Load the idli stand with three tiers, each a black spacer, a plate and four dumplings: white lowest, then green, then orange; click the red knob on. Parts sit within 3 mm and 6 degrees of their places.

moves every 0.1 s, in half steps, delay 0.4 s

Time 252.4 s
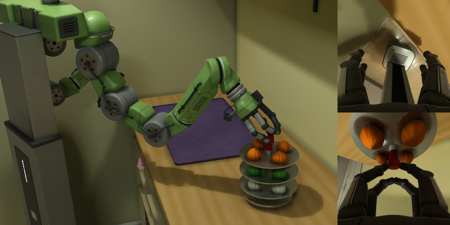C522 R570647550561573471543500590020t518482646i518519646m482505642r482495642e484657592 L426689734500600500583500444126t518574647i518426647m482426647r482574647e368654691

R497496501t500498500i500501500m500502500r500498500
Rt500494500i500505500m500508501r500492501
Rt500491500i500509500m500516503r500484503
Rt500494499i500506499m500516503r500484503
Rt500497500i500502500m500513503r500487503
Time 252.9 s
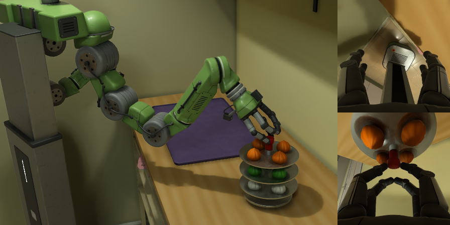C522 R569647550561573470543500590025t518480647i518522647m482508642r482493642e484657592 L426689734500600500583500444126t518574647i518426647m482426647r482574647e368654691

hold
Rm500504501r500496501
R497496501t500498500i500502500m500505500r500495500
R497482501t500492500i500508500m500510500r500490500
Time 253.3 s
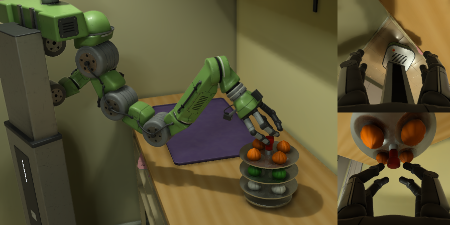C522 R570647550561573470543500590040t518472646i518528646m482522645r482478645e484657592 L426689734500600500583500444126t518574647i518426647m482426647r482574647e368654691

R495464502t500487500i500514500m500514500r500486500
R486444507t500488500i500513500m500513500r500487500
R473434516
R454442532
